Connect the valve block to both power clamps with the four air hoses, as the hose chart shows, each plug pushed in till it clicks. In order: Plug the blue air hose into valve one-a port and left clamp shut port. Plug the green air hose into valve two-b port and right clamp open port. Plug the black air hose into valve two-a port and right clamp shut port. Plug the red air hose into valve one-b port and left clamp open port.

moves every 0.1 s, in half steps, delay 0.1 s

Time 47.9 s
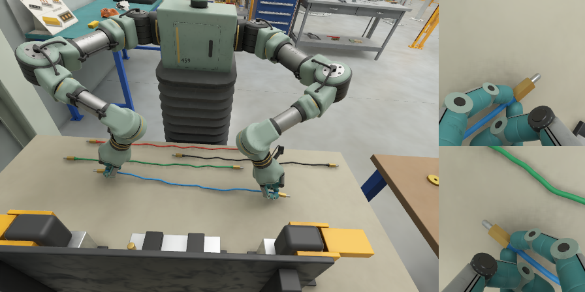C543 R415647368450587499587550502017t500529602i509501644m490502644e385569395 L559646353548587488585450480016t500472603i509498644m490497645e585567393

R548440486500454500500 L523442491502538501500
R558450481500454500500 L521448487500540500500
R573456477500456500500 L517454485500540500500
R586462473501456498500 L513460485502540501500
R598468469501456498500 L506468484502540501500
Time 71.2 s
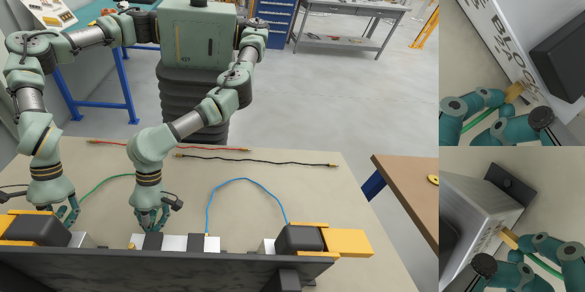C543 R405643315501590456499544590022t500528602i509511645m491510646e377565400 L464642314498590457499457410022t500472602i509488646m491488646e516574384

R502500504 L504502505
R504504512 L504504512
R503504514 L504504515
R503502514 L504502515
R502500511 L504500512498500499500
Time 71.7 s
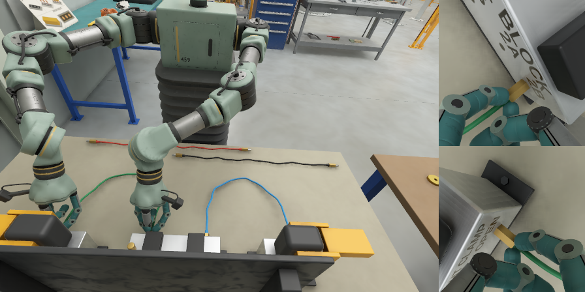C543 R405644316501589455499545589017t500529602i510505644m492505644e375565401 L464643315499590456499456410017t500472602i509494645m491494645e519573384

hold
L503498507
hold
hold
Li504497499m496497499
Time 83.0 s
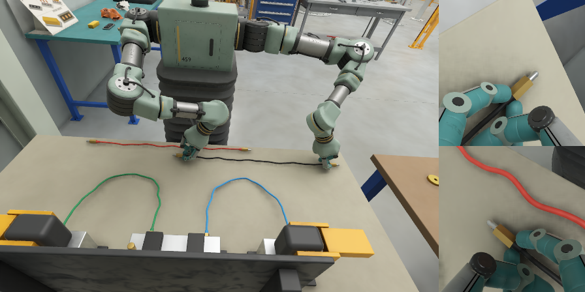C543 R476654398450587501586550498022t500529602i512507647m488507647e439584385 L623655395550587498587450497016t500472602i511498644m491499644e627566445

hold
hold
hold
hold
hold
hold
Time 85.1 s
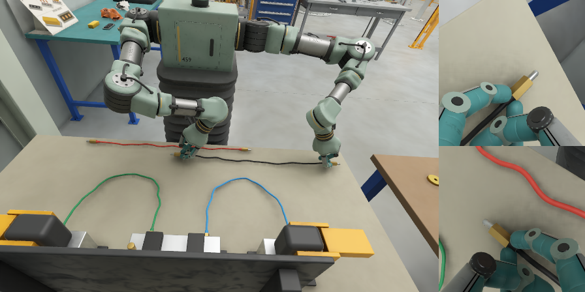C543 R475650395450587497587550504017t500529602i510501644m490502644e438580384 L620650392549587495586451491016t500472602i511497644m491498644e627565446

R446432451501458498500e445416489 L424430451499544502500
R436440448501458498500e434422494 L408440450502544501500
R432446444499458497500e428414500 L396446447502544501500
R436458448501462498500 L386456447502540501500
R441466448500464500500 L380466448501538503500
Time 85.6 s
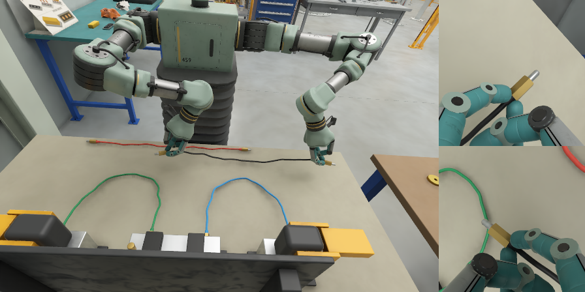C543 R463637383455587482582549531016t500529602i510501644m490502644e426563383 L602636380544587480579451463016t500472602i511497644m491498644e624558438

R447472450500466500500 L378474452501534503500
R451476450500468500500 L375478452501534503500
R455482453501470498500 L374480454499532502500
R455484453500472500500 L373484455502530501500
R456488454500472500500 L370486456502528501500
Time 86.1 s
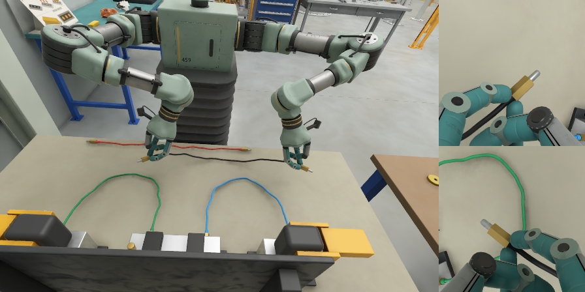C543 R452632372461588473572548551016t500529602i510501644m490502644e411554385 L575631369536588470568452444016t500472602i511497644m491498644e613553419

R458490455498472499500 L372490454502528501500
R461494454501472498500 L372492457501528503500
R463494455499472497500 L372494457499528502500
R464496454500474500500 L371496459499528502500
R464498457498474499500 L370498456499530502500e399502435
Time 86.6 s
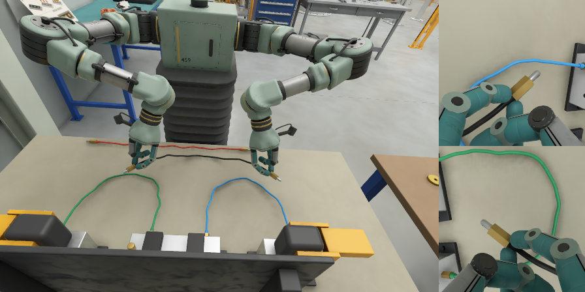C543 R443631361468588465559547565016t500529602i510501644m490502644e399551389 L547630359529589464555454430016t500472602i511497644m491498644e594552401

R465502455500474500500 L373500455502530501500
R465502455501472498500 L373502455502530501500
R465504452501472498500 L373504455502528501500
R465506452500470500500 L373508455501530503500
R465510452500470500500 L376510455501532503500
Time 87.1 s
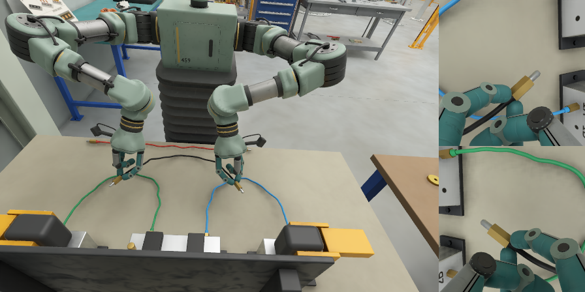C543 R436632350476589460545546576016t500529602i510501644m490502644e389552393 L518631349520589459538455420016t500472602i511497644m491498644e573552388

R465512452500468500500 L377512453501534503500
R464516449501466498500 L379516450499536502500
R465520448501464498500 L383520448500538500500
R464526447500462500500 L393526447500540500500
R464530447500462500500 L406530446502540501500
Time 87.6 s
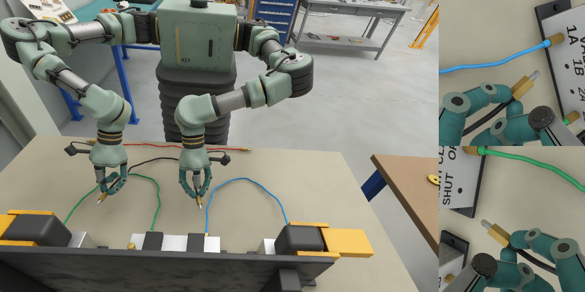C543 R428636339487589457524545586016t500529602i510501644m490502644e380556398 L491635338508590457516456412016t500472602i511497644m491498644e552558382

R464534449498466499500 L427536451501536503500
R471536454498472499500e492526504 L448536455501528503500
R480530465500482500500e501524498 L470530465499518502500
R490522476500490500500e510518492 L485522476
R498510489 L496512488
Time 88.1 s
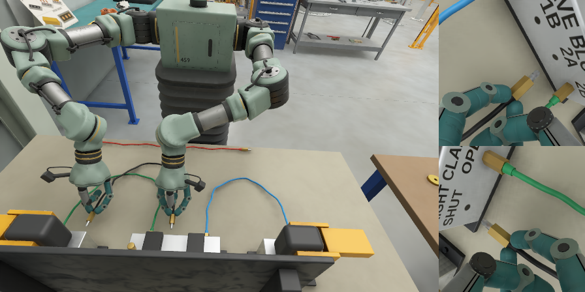C543 R421644328497589455505545589016t500529602i510501644m490502644e377561400 L476643328498590457496457410016t500472602i511497644m491498644e539567381

R499504497 L501504498499502502500
hold
L503496502
hold
hold
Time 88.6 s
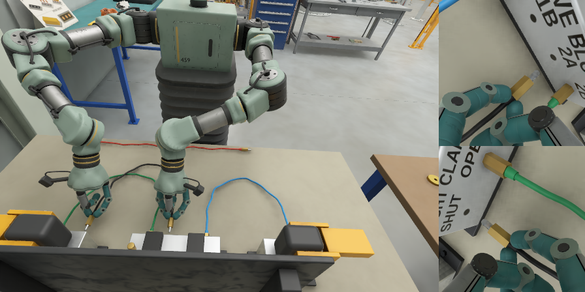C543 R421645327498589455505545589016t500529602i510501644m490502644e377563400 L476644326497590457495456410016t500472602i511497644m491498644e538569381

hold
R502496504
hold
L505496503
L507496504
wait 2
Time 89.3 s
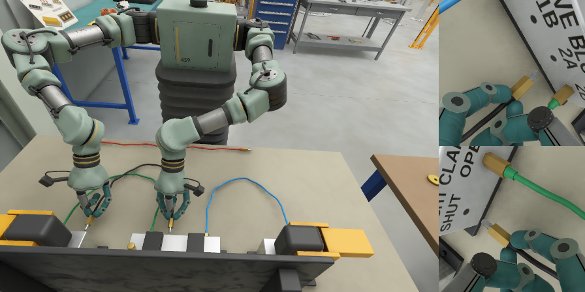C543 R421645327498589455505545589016t500529602i510501644m490502644e377563400 L476645326497590457495456410016t500472602i511497644m491498644e539569381

hold
R503496499 L501496498498502499500
R502496494497498501500 L502496494498504499500
R503496488 L503496485497506501500
R502496482494498501500 L505496479497506501500
R505496479 L504496476
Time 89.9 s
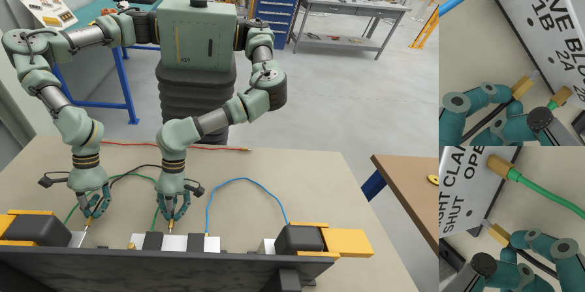C543 R421645326498589454504546589017t500529602i510501644m490502644e377563400 L476644325497590456493456411016t500472602i511497644m491498644e538569381

R503496478 L503496478
R502494479 L502496479499502502500
R500494478 L502496479
R502492479 L503494481
R502492479 L503492481
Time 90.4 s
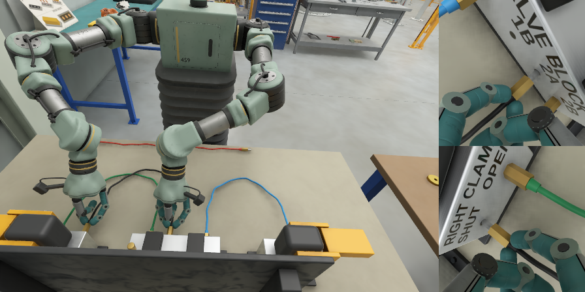C543 R421645320498588453504547588016t500529602i510501644m490502644e380564398 L476644319495589455491455411016t500472602i511497644m491498644e537570381

R501490477 L504490476
R501490474 L503492473
R502492472 L505492472
R502490472 L507492471
R502490472 L507492471
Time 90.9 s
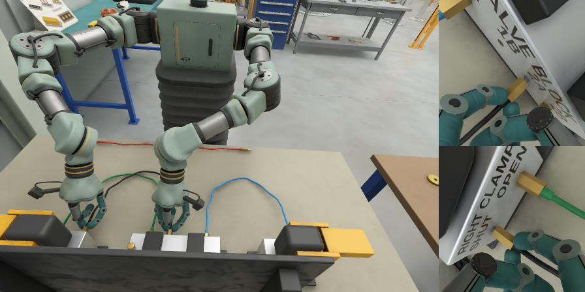C543 R421644317498589454504546588019t500529602i510506645m490507645e383564396 L476643316495590456491456411019t500472602i510491645m491494645e535571382

R501492474 L507496476
hold
hold
hold
Rt500499499
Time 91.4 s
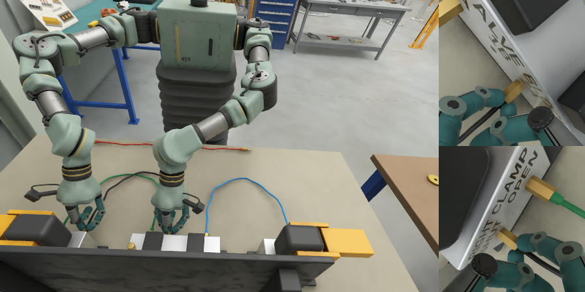C543 R421643315498589454504546589021t500529602i509509645m491510645e384565395 L476643314495590456491456411021t500472602i510488645m491491645e533572382

hold
hold
R501498491t500500501 L507496490
R501500496 L506498494
R499502504 L505502503
R501504513 L504504512
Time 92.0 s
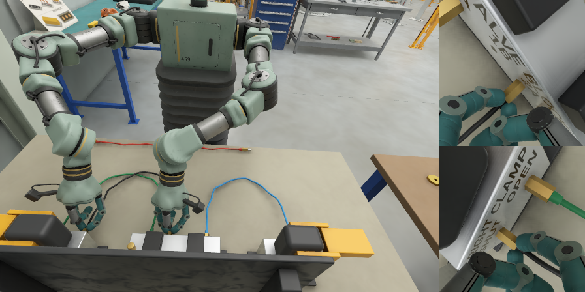C543 R421643315498589454504546589019t500528602i509508645m491509645e384565395 L476643314495590456491456411021t500472602i510489645m491491645e533572382

R502504516 L503504517
R500504514 L502502516
hold
R502498508
hold
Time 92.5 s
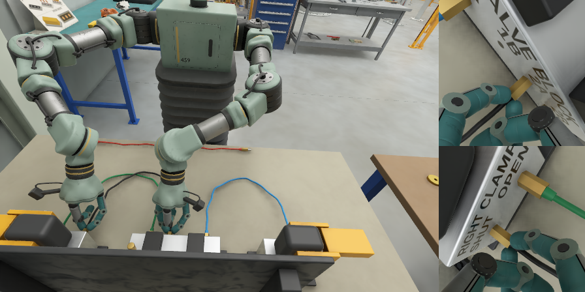C543 R421644317498588453504547588015t500528602i509501644m490502644e382565397 L476644316495589455491455411015t500472602i510496644m492498644e536571381

hold
hold
L503496507t500500499i505497500m494496501
Li509494499m490494500
Lm491494499
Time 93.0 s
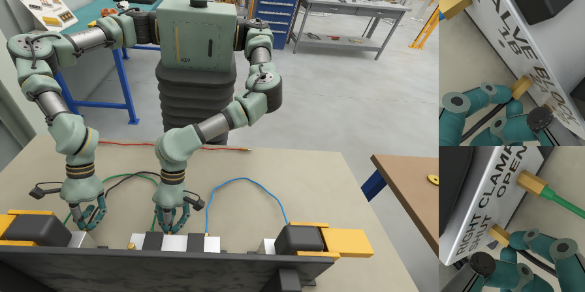C543 R421644317498588453504547588015t500528602i509500644m491501644e381565397 L476644317495589455491455411017t500472602i511496644m491498643e536571381

Lm490494501
Li500499502m498498502
Lt500500501i496501503m502499503
Lm505501502
hold
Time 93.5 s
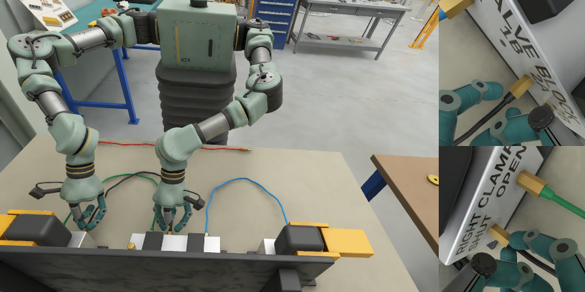C543 R421644317498588453504547588015t500528602i509500644m491501644e381565397 L476644317495589455491455411028t500472602i517491646m483492646e536571381

Li498501501
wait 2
Ri505503499m496503499 Li499500500
Ri509505499m491505499
hold
Ri509506500m491506500
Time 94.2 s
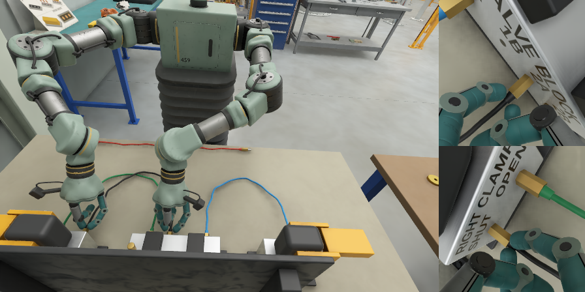C543 R421644318498588453504547588018t500528602i511502642m488503642e381565397 L476644317495589455491455411024t500472602i514493647m486493646e536571381

Rt500500499i501503502m499503502
R502498501i498502503m503501503
Ri495500503m505500503
Ri496500502
Rt500500501m503500501
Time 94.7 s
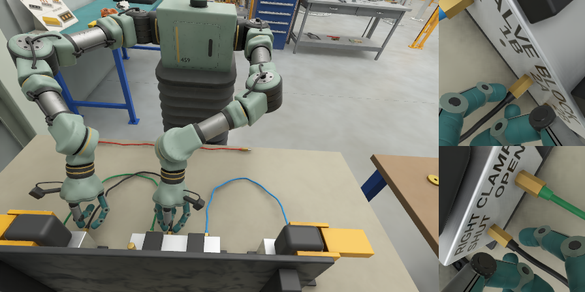C543 R421645317498588453504547588026t500528601i516507645m484508645e381565397 L476644317495589455491455411023t500472602i514493647m486493646e536571381

hold
hold
hold
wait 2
R504496505
R506494506
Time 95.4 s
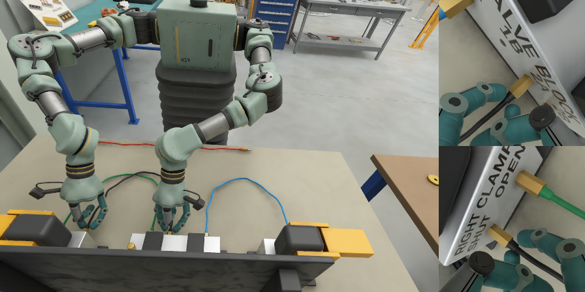C543 R421645317498588453504547588023t500528602i513507646m487508646e381565397 L476644317495589455491455411023t500472602i514493647m486493646e536571381

hold
hold
R503496502
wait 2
R501488513500502500500 L504488512500498500500
R499476523500504500500 L509476523500494500500
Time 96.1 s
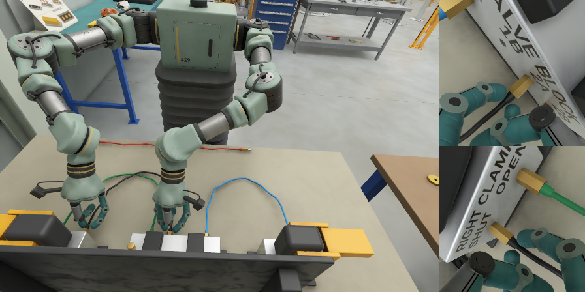C543 R421644318498588453504547588023t500528602i513507646m487508646e382564397 L476644317495589455491455411023t500472602i514493647m486493646e536571381

R492462540500514500500 L515462542500484500500
R487456554500522500500 L522454561500474500500
R483460568498532499500e476468518 L529456575498466499500
R479468575500538500500e479468517 L536462582498460499500
R474478581499540502500 L543474590498456499500
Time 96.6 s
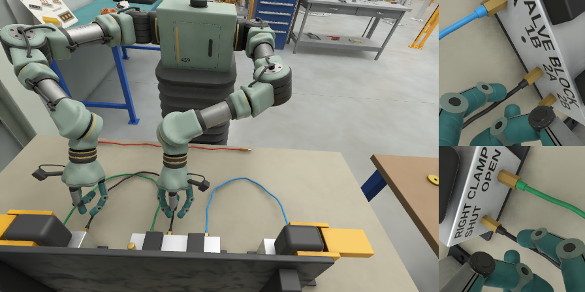C543 R419638326493588453514548587023t500528602i513507646m487508646e377559400 L480637326501589454503454411023t500472602i514493647m486493646e541564381

R470482584499542502500 L547480595500454500500e518466502
R469490592499542502500 L552486602500454500500e519466503
R467492596500542500500 L554488606500454500500e519474503
R465498602502542501500 L558492611501454498500
R462500602502542501500 L561496613501454498500
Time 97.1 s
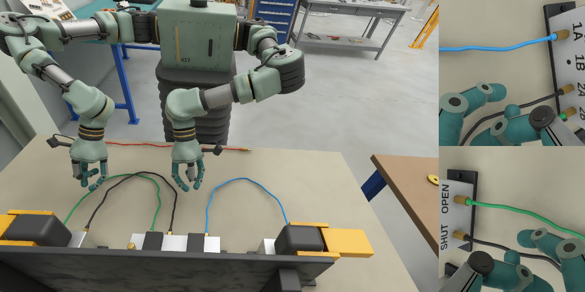C543 R412635345479587456540549578023t500528602i513507646m487508646e370554406 L490633346516588456532453418023t500472602i514493647m486493646e546555382

R463504605502542501500 L564502616499454497500
R463508605499540502500 L564506616499454497500
R463510605499540502500e478506522 L563510615499454497500
R464512606499540502500e478510522 L563512615501454498500
R466514605502542501500e483510518 L562514612501454498500
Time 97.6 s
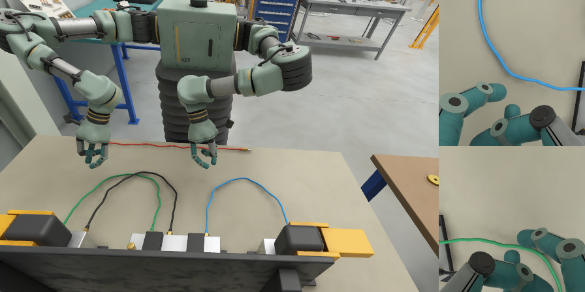C543 R403636368466587465562549562023t500528602i513507646m487508646e364555412 L504633371531588463558452434023t500472602i514493647m486493646e550554382

R468516604502542501500 L562516609501454498500
R470516598502542501500 L556516603501454498500
R472516595502542501500 L553518596501454498500
R476516590502542501500 L550520587501454498500
R482516584501542503500 L546520579501454498500
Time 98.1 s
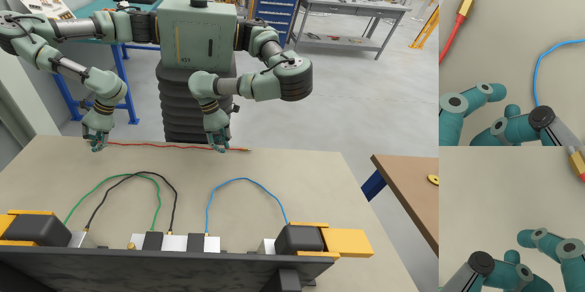C543 R396640390457587477578549539023t500528602i513507646m487508646e360558417 L517637394542588476576452457023t500472602i514493647m486493646e553562382

R487514576499542502500 L539522567501456498500
R493512568499542502500 L534522557499456497500
R501510556500540500500 L527522542499456497500
R504508548502538501500 L519520532499458497500
R506506533502530501500 L513516521501468498500
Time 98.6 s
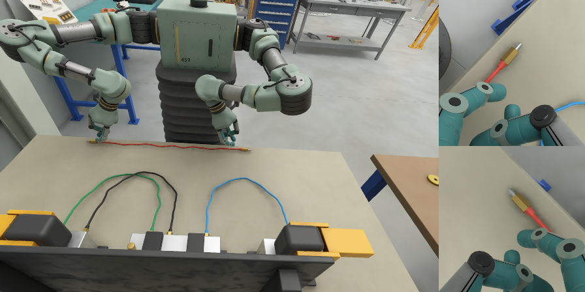C543 R393643407451587492586550513023t500528602i513507646m487508646e358564418 L526642408549587491586450485023t500472602i514493647m486493646e558574384

R506504523502522501500 L508510513500476500500
hold
hold
hold
hold
